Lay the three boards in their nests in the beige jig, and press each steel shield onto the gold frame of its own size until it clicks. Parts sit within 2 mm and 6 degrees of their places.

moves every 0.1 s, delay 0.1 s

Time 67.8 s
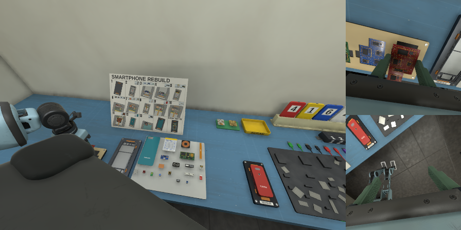C543 R614565241500600500589500453110e620508164 L401628325500600499599500486057e359550266 E529543

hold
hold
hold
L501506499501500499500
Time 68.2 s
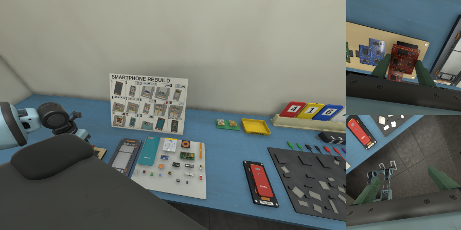C543 R615565241500600500589500453110e620508164 L402628325500600499599500486057e359550266 E529543

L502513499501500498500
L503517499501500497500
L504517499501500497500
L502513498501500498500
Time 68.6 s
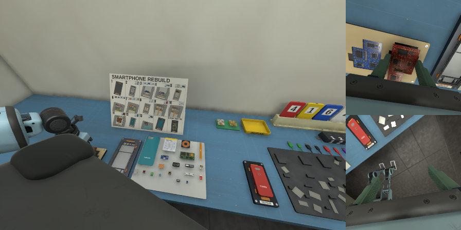C543 R615565241500600500589500453110e620508164 L403634325503600501599497486057e359550266 E529543

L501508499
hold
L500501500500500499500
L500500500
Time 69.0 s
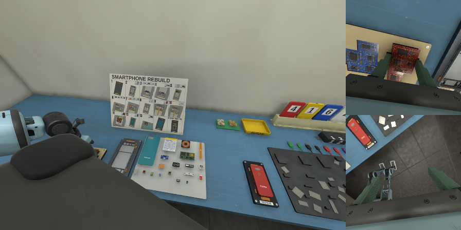C543 R615565241500600500589500453110e620508164 L403637324504600501599496486057e359550267 E529543

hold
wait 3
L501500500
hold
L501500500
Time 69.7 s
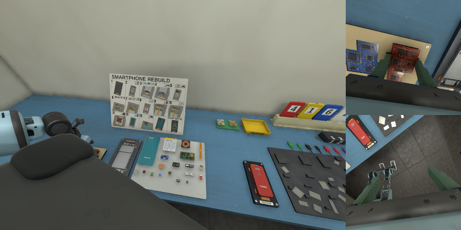C543 R615565241500600500589500453110e620508164 L403637324505600501599495486057e359550267 E529543

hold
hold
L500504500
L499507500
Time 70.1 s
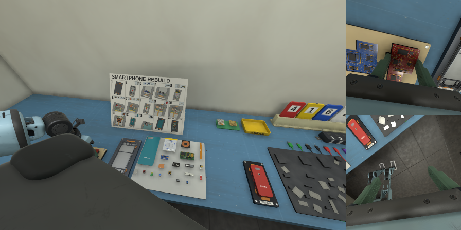C543 R615565241500600500589500453110e620508164 L403637324505600501599495486057e359550267 E529543

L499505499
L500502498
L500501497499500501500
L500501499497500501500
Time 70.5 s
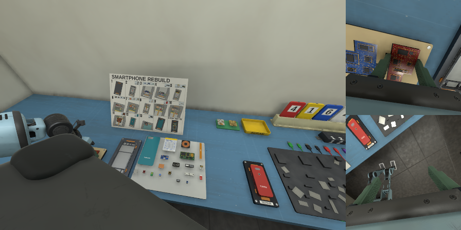C543 R615565241500600500589500453110e620508164 L403639324505600501599495486057e359550268 E529543

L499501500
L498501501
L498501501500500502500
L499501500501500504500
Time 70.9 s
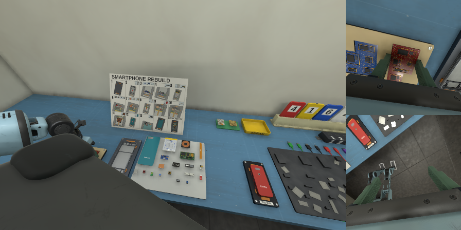C543 R615565241500600500589500453110e620508164 L403639324504600499599496486057e360550269 E529543

L500501500
L501501500500500501500
L501501500e500504500
hold
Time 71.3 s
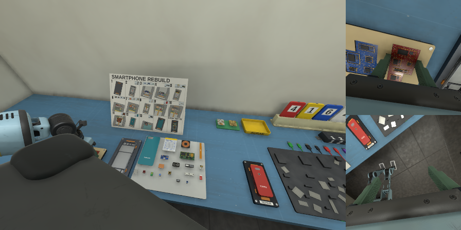C543 R615565241500600500589500453110e620508164 L403640324500600499599500486057e360550271 E529543

hold
hold
L500500500500500500510
L500500500500500500503
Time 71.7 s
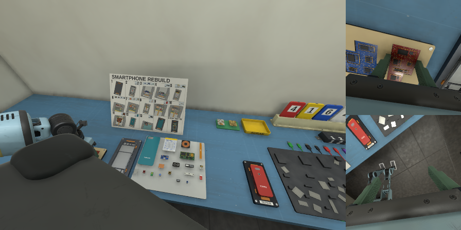C543 R615565241500600500589500453110e620508164 L403640324500600499599500486058e360551271 E529543

L501499500
L501496500
L501490500
L501481500
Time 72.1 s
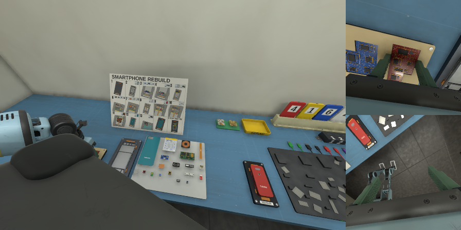C543 R615565241500600500589500453110e620508163 L403640324500600499599500486059e360550270 E529543

L500476499
L499476499
L500482500
L500491500
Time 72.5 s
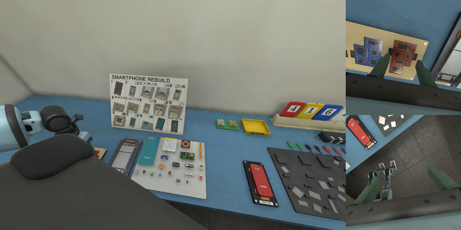C543 R615565241500600500589500453110e620508164 L403630324500600499599500486060e359550267 E529543

L500498500
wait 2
B500499499
B501496495
B501493489
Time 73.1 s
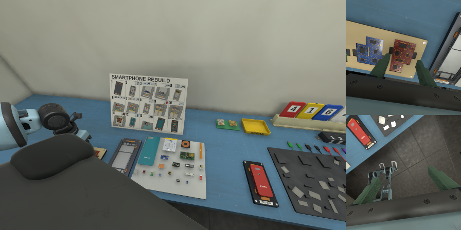C543 R615565241500600500589500453110e620508164 L403629324500600499599499486060e359549266 E529543

B502489483
B502485477
B503481472
B503478467
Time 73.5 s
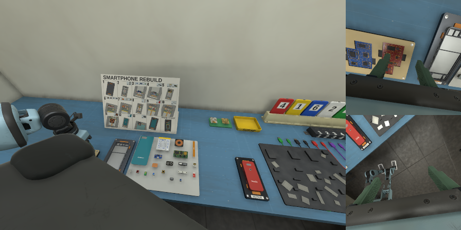C543 R615565241500600500588500453110e620508164 L403629324501600499599499486060e359549266 E529543

B504475462
B504472458
B504469454
B504467450
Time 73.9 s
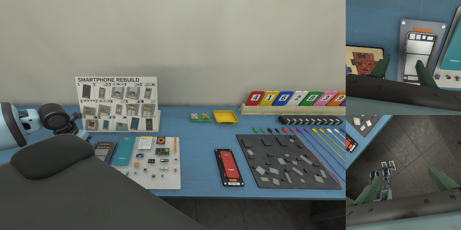C543 R615565241500600500588500453110e620508163 L403629324500600499599499486060e359549266 E529543

B504465447
B504464445
B505462443
B505461442
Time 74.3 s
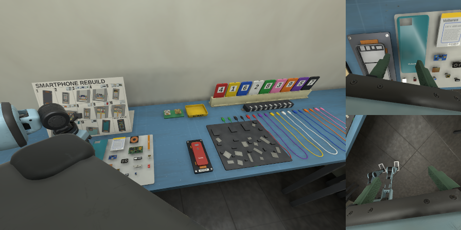C543 R615565241500600500589500453110e620508163 L403629324500600499599500486060e359549266 E529543

B505461442
B504461441
B504462441
B504462443
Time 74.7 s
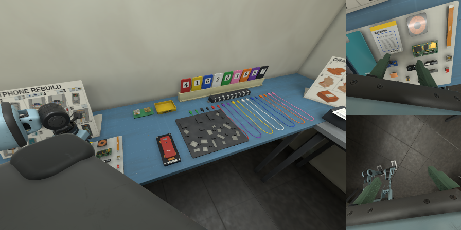C543 R615565241500600500589500453110e620508163 L403629324500600499599500486060e359549266 E529543

B505463445
B505465447
B504467450
B504469453
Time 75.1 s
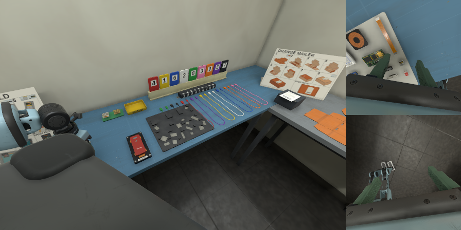C543 R614565241500600501589500453110e620508164 L403629324500600499599500486060e359549266 E529543

B504472457
B504474461
B503477466
B503481471
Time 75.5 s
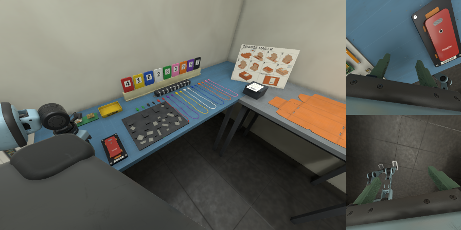C543 R615565241500600501589500453110e620508164 L403629324500600499599500486060e359549266 E529543

B502485476
B502488482
B501492488
B501496493
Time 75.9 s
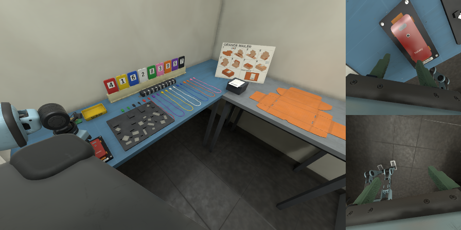C543 R615565241500600501589500454110e620508164 L403629324500600499599500486060e359549266 E529543

hold
hold
hold
hold
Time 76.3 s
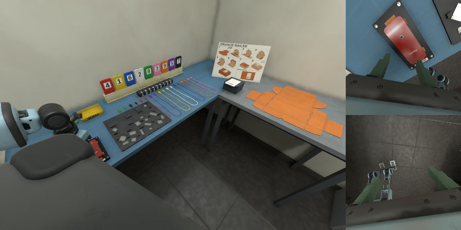C543 R615565241500600500589500453110e620508164 L403629324500600499599500486060e359549266 E529543

hold
L509500507500497500474
L519501515500493500500
L530502523500492500500
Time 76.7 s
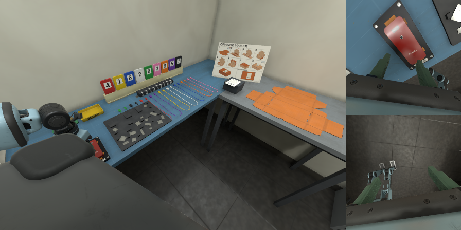C543 R615565241500600500589500453110e620508164 L404629325500600499599499488059e359549268 E529543

L538502528500492500500
L543502531500492500500
L544503532500492500500
L545503533500492500500
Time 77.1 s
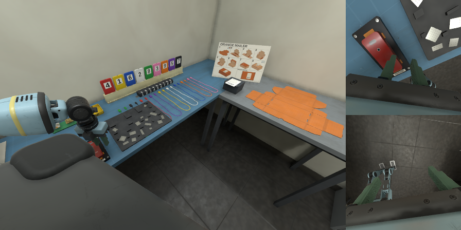C543 R615565241500600500589500453110e620508164 L419629337500600499600500500034e366550287 E529543

L545502533500492500500
L545502533500492500500e536499544
L544502533501492500500e539497541
L544501533501492499500
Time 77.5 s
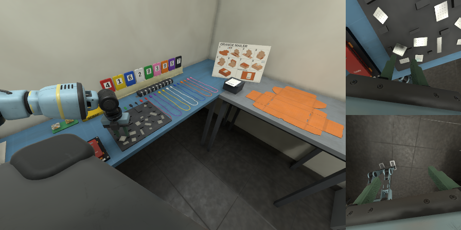C543 R615565241500600500589500453110e620508164 L439631351499600498599501512034e380551309 E529543

L544503532500492499500
L544503533500492500500
L544503533500492500500
L544503532501492500500
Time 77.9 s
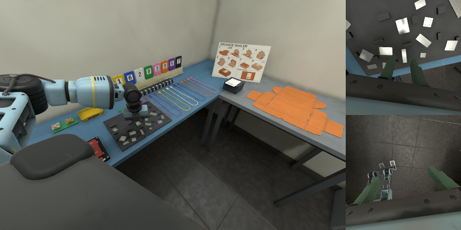C543 R615565241500600500589500453110e620508164 L458632366500600499597500524034e399551324 E529543

L542504531501492500500e549505519
L536507527500492500500e547505515
L527510521500493500500
L517510513501494500500
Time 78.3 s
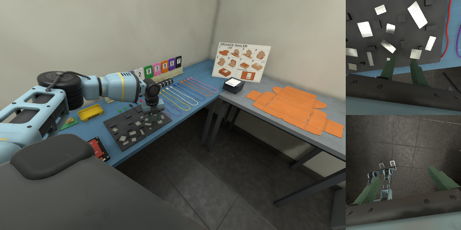C543 R615565241500600500589500453110e620508164 L475634379500600499593501536034e420554333 E529543

L509507507501496500500
hold
hold
hold
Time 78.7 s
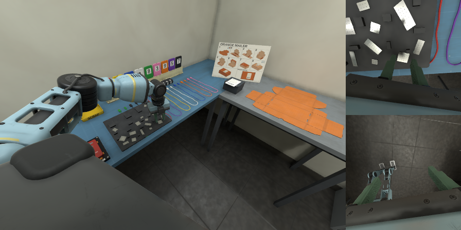C543 R615565241500600500589500453110e620508164 L480637383499600499591501542034e427556334 E529543

hold
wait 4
L499500501
hold
hold
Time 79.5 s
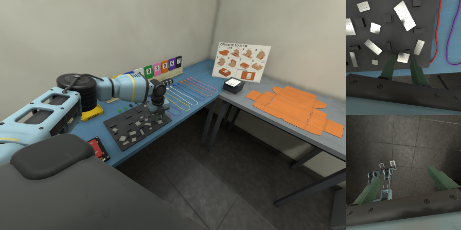C543 R615565241500600500589500453110e620508164 L480637383499600499591501542034e427556334 E529543

hold
L500506500
L500512500
L500511500
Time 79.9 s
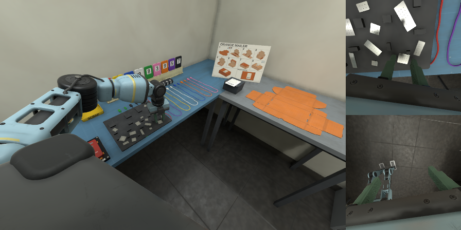C543 R615565241500600500589500453110e620508164 L480639383499600499591501542034e427557334 E529543

L500506500
hold
L500501500
hold
hold
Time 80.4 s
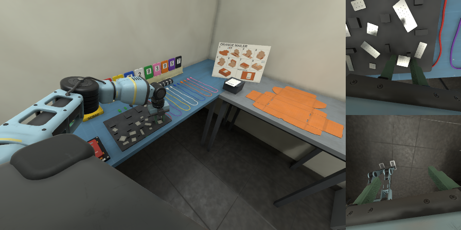C543 R615565241500600500589500453110e620508164 L480641383500600499591501542034e428558334 E529543

hold
L500501500500500500488
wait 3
L500497500
L500491500500500500496
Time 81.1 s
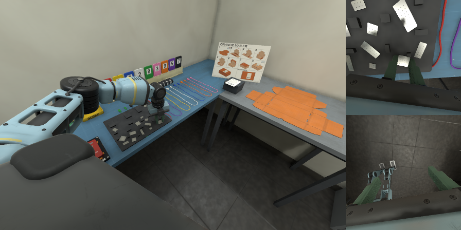C543 R615565241500600500589500453110e620508164 L480641383500600500591501542025e428558334 E529543

L494484495500502500500
L482480485500507500500
L471482475500511500500
L462489467500512500500e451487485
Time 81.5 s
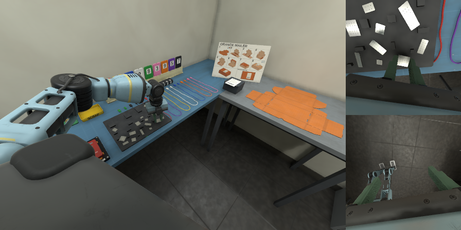C543 R615565241500600500589500453110e620508164 L476635380499600500593501537025e421555333 E529543

L458495464500512500500e449490480
L458497462499512500500e450494476
L458497462499512500500e453497473
L457496463499512500500e454497469
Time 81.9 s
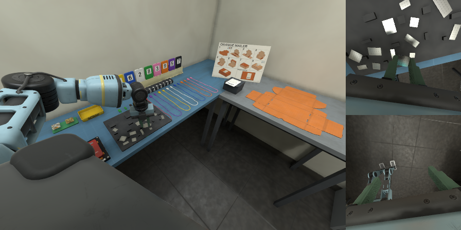C543 R615565241500600500589500453110e620508164 L460632365500600500598500520025e400551324 E529543

L457496462499512500500e456498465
L457497461499511501500
L458496464500511501500
L460497465500512500500
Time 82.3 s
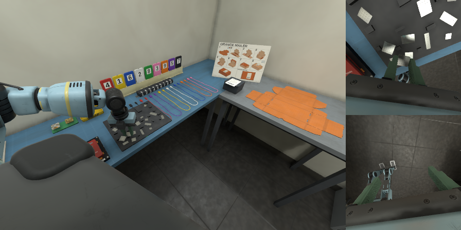C543 R615565241500600501589500453110e620508164 L441630348500600500600500503025e380550309 E529543

L465497470500512500500
L473498477499512500500
L484499486499509501500
L494500494
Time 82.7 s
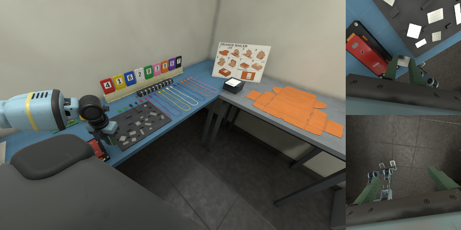C543 R615565241500600500589500453110e620508164 L427628335500600500599500484025e368550291 E529543

L499500499500501500500
hold
hold
hold
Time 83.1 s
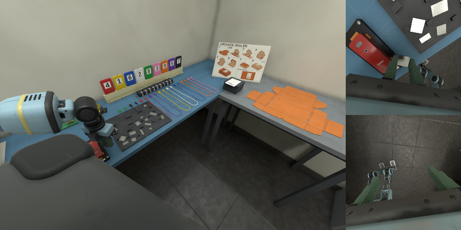C543 R615565241500600500589500453110e620508164 L425628333500600499598500481025e366550289 E529543

B499503503
B497506506
B495508509
B494510511
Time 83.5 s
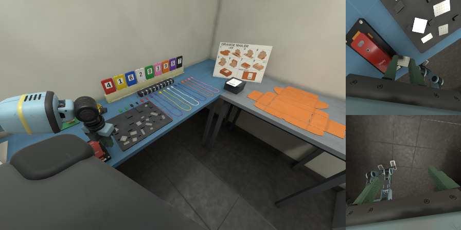C543 R614565241500600500589500454110e619508164 L425628333500600499598500481025e366550289 E529543

B493513514
B491516517
B489519520
B488521522
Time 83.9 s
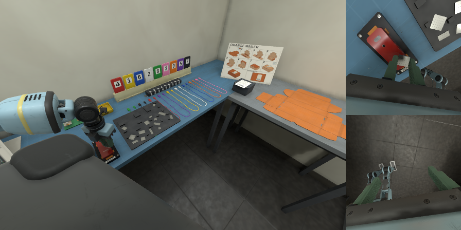C543 R614565241500600500589500453110e619508164 L425628333500600499598500481025e366550289 E529543

B487523525
B486525527
B484527530
B483528532
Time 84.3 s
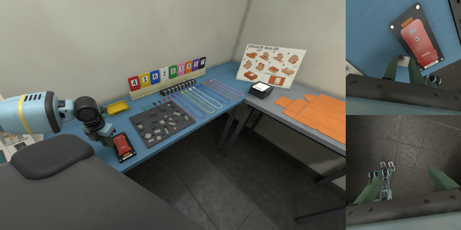C543 R614565241500600500589500453110e620508164 L425628333500600499598500481025e366550289 E529543

B482530533
B481532535
B480534537
B480535538
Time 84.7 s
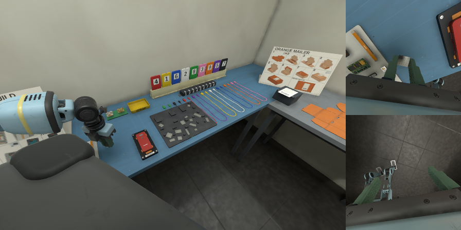C543 R614565241500600500589500453110e620508164 L425628333500600499598500481025e366550289 E529543

B479536540
B478537541
B477538542
B477539542
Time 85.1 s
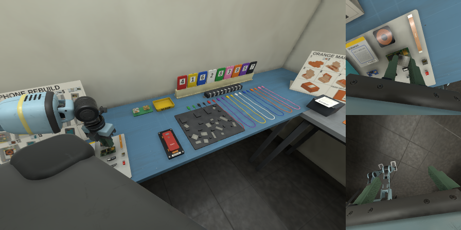C543 R614565241500600500589500453110e620508164 L425628333500600499598500481025e366550289 E529543

B477539543
B477539543
B476539543
B477539543
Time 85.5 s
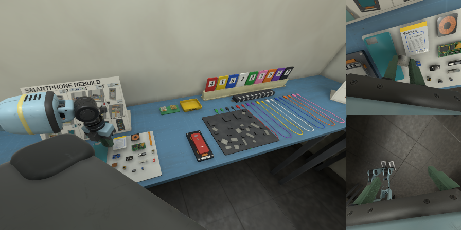C543 R615565241500600500589500453110e620508164 L425628333500600499598500481025e366550289 E529543

B477539543
B477538542
B477538541
B478537541
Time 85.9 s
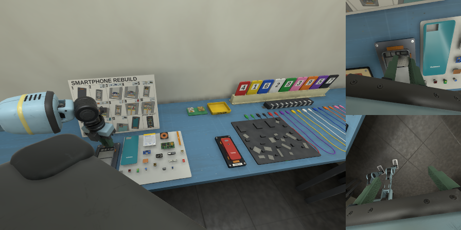C543 R615565241500600500589500453110e620508163 L425628333500600499598500481025e367550289 E529543

B479536539
B480535538
B480533537
B481532535
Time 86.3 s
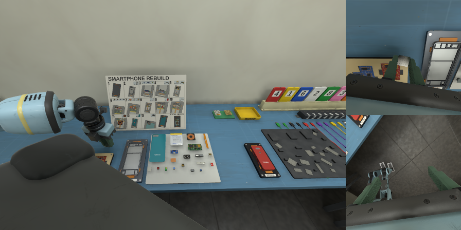C543 R615565241500600500589500453110e620508164 L425628333500600499598500481025e367550289 E529543

B482530533
B484528531
B485526529
B486525527
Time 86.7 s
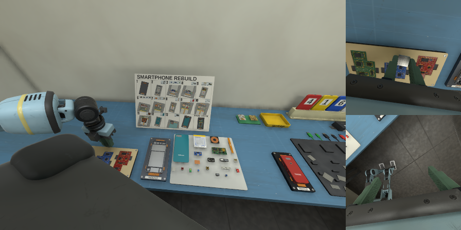C543 R615565241500600500588500453110e620508164 L425628334500600499598500481025e367550289 E529543

B487523525
B488520522
B490518519
B492515516
